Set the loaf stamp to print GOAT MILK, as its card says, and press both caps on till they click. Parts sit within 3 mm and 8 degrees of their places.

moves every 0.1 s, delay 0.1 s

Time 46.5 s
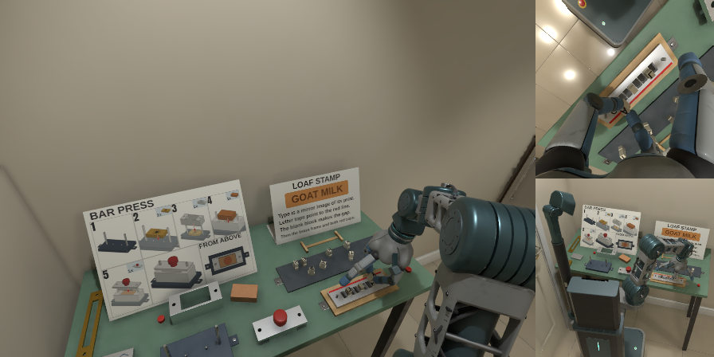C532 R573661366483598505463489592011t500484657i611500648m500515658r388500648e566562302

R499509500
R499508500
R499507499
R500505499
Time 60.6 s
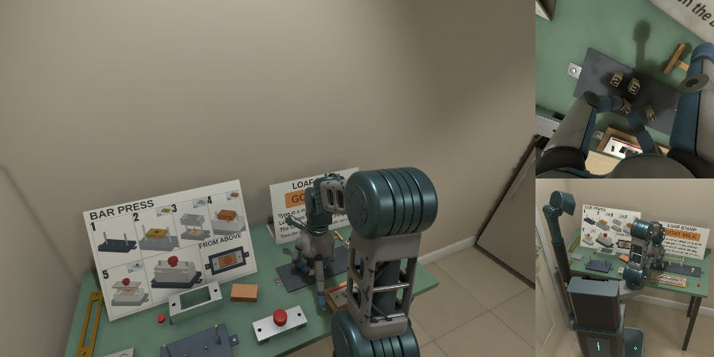C532 R531668377500600500600500505017t500482658i624500638m500518658r376500638e540561320

Rt500505500m500494500
Rt500505500m500494500
Rt500502498i499500501m500495497
R500500500t500503498i497500503m500494496r503500503
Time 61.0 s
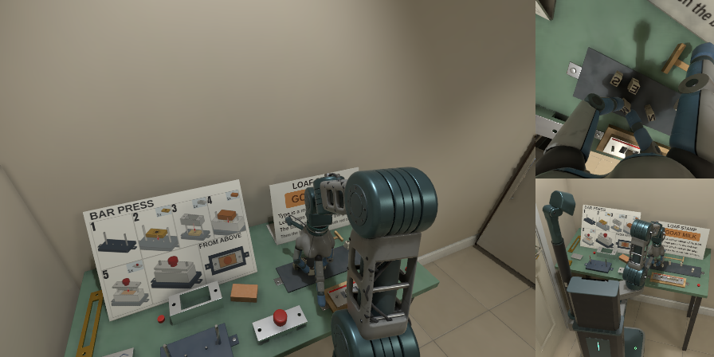C532 R531668378500600500600500505011t500485659i624500638m500515659r376500638e540561320

R500494500i495500504r505500504
R500485500t500503498i495500504m500495497r505500504
R500479500i496500504r504500504
R501477500500499500500i493500505r507500505e506498487
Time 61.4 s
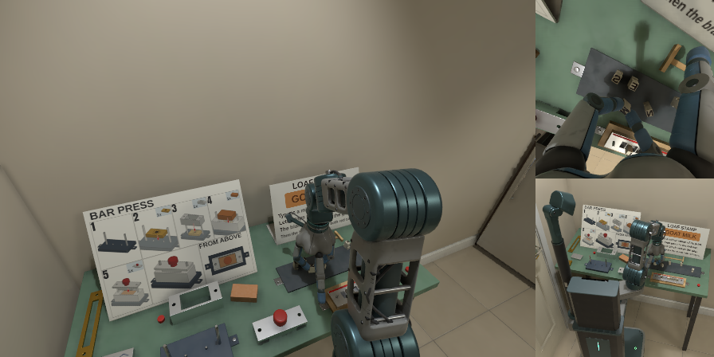C532 R531664377500600500600500505011t500484657i619500642m500515658r381500642e540560318

R503482499501494500500
R507490496501487500500i497500502r503500502
R512497493501476499500i497500502r503500502
R519500489502465497500
